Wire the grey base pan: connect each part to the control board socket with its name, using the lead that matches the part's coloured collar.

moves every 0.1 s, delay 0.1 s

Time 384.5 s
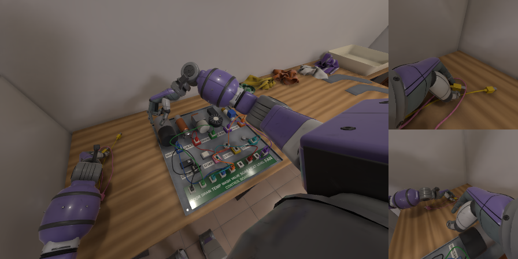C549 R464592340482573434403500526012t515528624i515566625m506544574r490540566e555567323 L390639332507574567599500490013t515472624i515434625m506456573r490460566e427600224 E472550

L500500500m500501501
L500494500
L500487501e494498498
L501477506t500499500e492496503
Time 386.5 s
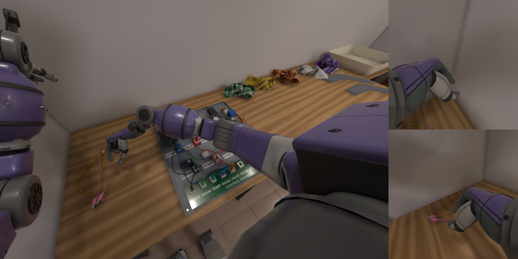C549 R423616309481573434404500528012t515528624i515566625m506544574r490540566e526580312 L377552354491574567599499513013t515473625i515434625m506457574r490460566e413563265 E472550

R472531475 L491458504500494501500
R481526482 L495471503500495501500
R489523488500501500500 L497484502500496500500
R496514495 L499495501
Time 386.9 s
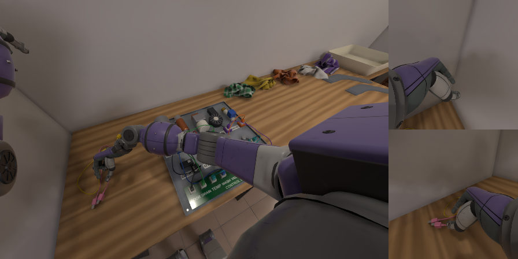C549 R411628298481573434404500528012t515528624i515566625m506544574r490540566e514583304 L373533355485574566597500522013t515473625i515434625m506457574r490460566e413547272 E472550

R498505498
hold
hold
hold
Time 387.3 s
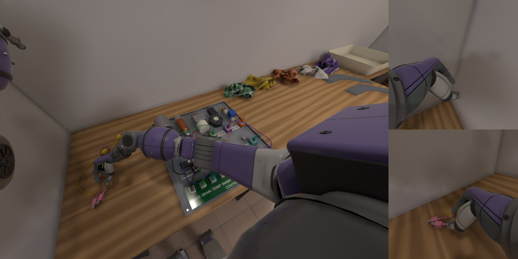C549 R410632297480573435404500529012t515528624i515566625m506544574r490540566e513584302 L372532356484574566597500524013t515473625i515434625m506457574r490460566e414545272 E472550

hold
R502505493500489500500e488493499
R504511486500480500500e475485497
R503513487500481501500e471484495 L499500500
R502514493500488501500e475487493
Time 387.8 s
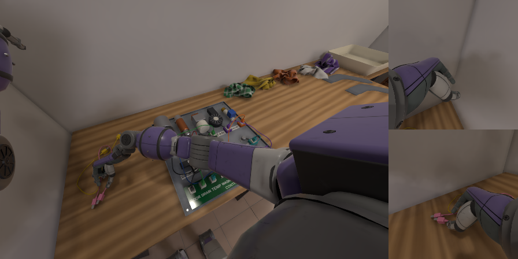C549 R411634294490573432401500516012t515528624i515566625m506544574r490540566e508582301 L372532356484574566597500524013t515473625i515434625m506457574r490460566e414545272 E472550

R501513496500494500500e483492494
R499509498e489495496
R494504497e488494494
R490501495e485491493
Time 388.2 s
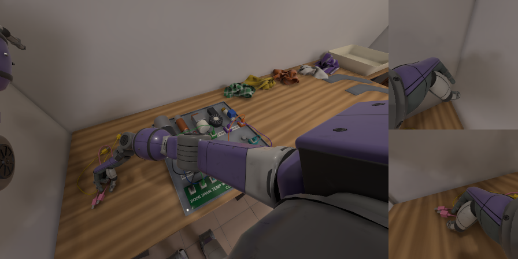C549 R412639291497573432400500504012t515528624i515566625m506544574r490540566e500578299 L372532355484574566597500524013t515473625i515434625m506457574r490460566e414545272 E472550

R493501491e494496497
R499501490t500504499i500495499m500500499e507503503
R503501490t500508498i501491498m500500497r500500497e513506506
R503501491t500510498i501490497e511505506
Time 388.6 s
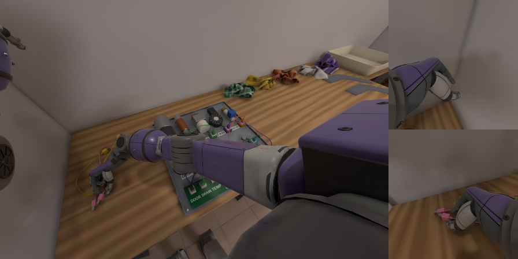C549 R409639289497573432400500504011t515528624i515566625m506544574r490540566e498576298 L372532356484574566597500524013t515473625i515434625m506457574r490460566e414545272 E472550

R501500494i501492498m500500497e506501504
R499500497t500504499i500496499m500500497r500500497e500498501
Rt500500501i500499500m500500497
R499500500t500499500i500501500m500500497r500500497
